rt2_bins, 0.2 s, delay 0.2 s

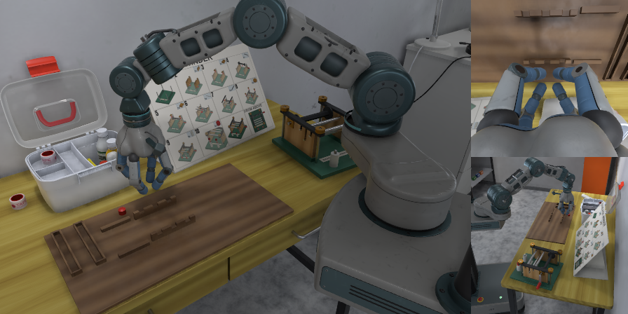R 610 85 83, -1 0 -100, 93 38 -1, 24, tips 0 -22 157, 22 0 157, 0 22 157, -22 0 157. Base. Camera 32 637 624, 44 -73 -52, -86 -52 0

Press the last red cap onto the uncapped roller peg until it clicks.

0 136 139 119 128 128 129 216 128 128 128 128 128 128 128 128 128 128 128 128 128 128 128
